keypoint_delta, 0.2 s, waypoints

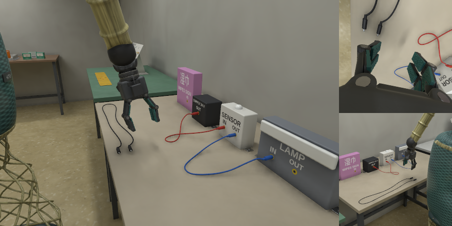R -87 292 705, 26 96 -8, 87 -19 46, 75. Base. Camera 400, 0 35 94, 100 0 0

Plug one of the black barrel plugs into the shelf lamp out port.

R482519516448495519460522500
